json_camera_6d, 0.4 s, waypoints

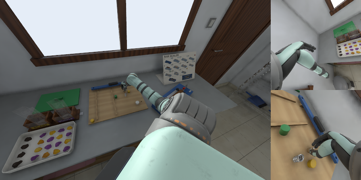R -103 -6 841, -4 70 72, -67 -55 50, 14, tips 13 28 104, 20 54 105, 6 55 105. L -495 140 -19, -4 69 72, 79 47 -40, 81, tips 13 10 103, 18 -89 104, 3 -90 105. Base. Head -52 44. Camera 1449, 4 -69 -72
{"right": {"position": [-0.103, -0.006, 0.841], "rotation": [-0.746, 0.456, -0.486, -0.665, -0.554, 0.501], "gripper": 0.014, "thumb": [0.013, 0.028, 0.104], "index": [0.020, 0.054, 0.105], "middle": [0.006, 0.055, 0.105]}, "left": {"position": [-0.495, 0.140, -0.019], "rotation": [0.617, -0.547, 0.565, 0.786, 0.469, -0.404], "gripper": 0.081, "thumb": [0.013, 0.010, 0.103], "index": [0.018, -0.089, 0.104], "middle": [0.003, -0.090, 0.105]}, "base": [0.000, 0.000, 0.000], "head": [-0.906, 0.767]}

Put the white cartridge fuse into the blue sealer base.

{"right": {"position": [-0.103, -0.004, 0.843], "rotation": [-0.746, 0.457, -0.485, -0.665, -0.554, 0.501], "gripper": 0.015, "thumb": [0.013, 0.028, 0.105], "index": [0.020, 0.053, 0.105], "middle": [0.006, 0.051, 0.106]}, "left": {"position": [-0.495, 0.140, -0.019], "rotation": [0.617, -0.547, 0.565, 0.785, 0.469, -0.404], "gripper": 0.081, "thumb": [0.013, 0.010, 0.103], "index": [0.018, -0.089, 0.104], "middle": [0.003, -0.090, 0.105]}, "base": [0.000, 0.000, 0.000], "head": [-0.906, 0.767]}
